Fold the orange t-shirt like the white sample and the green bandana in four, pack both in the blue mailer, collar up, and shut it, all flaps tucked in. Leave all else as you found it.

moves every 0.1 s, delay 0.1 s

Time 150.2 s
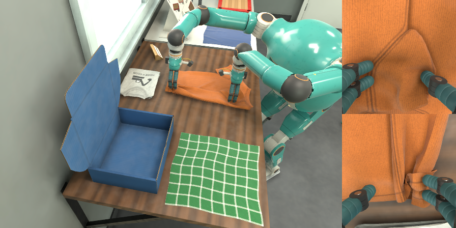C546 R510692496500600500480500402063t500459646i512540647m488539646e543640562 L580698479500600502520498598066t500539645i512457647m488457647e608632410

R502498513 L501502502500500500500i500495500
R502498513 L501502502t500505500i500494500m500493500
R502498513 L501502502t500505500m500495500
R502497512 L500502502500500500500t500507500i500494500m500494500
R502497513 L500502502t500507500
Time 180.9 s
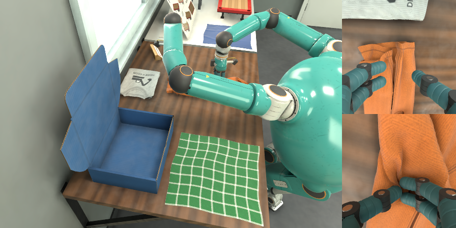C546 R564697501500600500513500401000t500494640i512509643m488509643e625634543 L507672499503598517518482597034t500526646i512475647m488475647e515629417

Rt500490504i500507503m500507503
Rt500489504i500509503m500509503
Rt500491503
Ri500505501m500506501
Rt500501500i500501500m500501500
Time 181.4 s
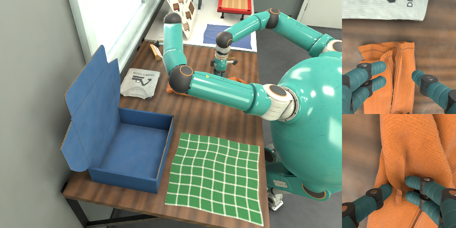C546 R564698501500600500513500401018t500481645i512517646m488517646e625635543 L507672499503598517518482597034t500526646i512475647m488475647e515629417

Rt500501499
Rt500506498i500496499m500496499
Rt500510496i500493498m500493498
Rt500515494i500488496m500489496
R500501500t500521489i500483493m500483493
Rt500521488i500482492m500482492
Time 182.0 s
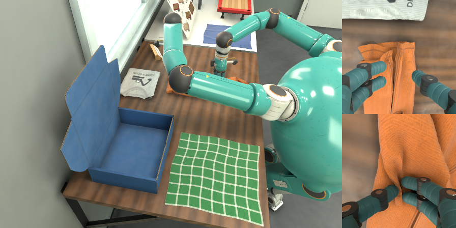C546 R564698501500600500513500401000t500493641i512509644m488509643e625635543 L507672499503598517518482597034t500526646i512475647m488475647e515629417

Ri500484493m500485494
Rt500518490i500483492m500485493
R500501500t500519488i500482491m500483492
Rt500520488i500482491
Ri500481491
hold
Rt500521487m500482491
Ri500481490
Ri500480490
Rm500481491
hold
Rt500522486m500481490
Ri500480489
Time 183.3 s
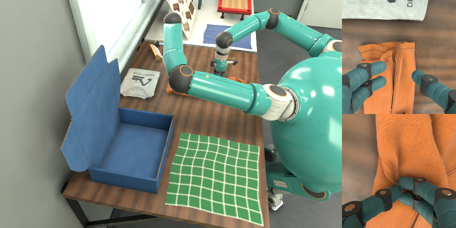C546 R564698501500600500513500401000t500496641i512507644m488506644e625635543 L507672499503598517518482597034t500526646i512475647m488475647e515629417

R500498500500499500500
R500495500
R501491499500499501500
R502489498500498500500
R502488497500497500500
R501488496501497500500m500481490e499490496
